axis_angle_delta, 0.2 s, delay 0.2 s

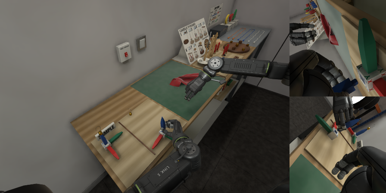R 561 -121 945, 21 16 -97, -26 96 10, 32, tips 12 17 105, 20 62 106, 6 62 105, -8 34 56, -18 33 50. L 467 95 928, 82 43 -39, -46 89 0, 11, tips 12 -25 104, 20 -49 105, 5 -49 105, -8 -35 47, -18 -35 43. Camera 151 293 1460, 70 -25 -67, -40 -91 -7

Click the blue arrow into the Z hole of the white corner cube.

right position: 0.0 0.0 0.0; gripper: 3.3; thumb: 0.0 0.0 0.0; index: 0.0 0.0 0.0; middle: 0.0 0.0 0.0; ring: 0.0 0.0 -0.1; little: -0.1 0.0 0.0
left position: 0.0 0.0 -0.8; rotation: 0.60 -0.79 0.09 5.5; gripper: 0.0; thumb: 0.2 -1.9 -0.7; index: -0.2 1.0 -0.4; middle: -0.1 1.0 -0.5; ring: 0.0 -0.1 0.0; little: 0.0 0.0 0.0
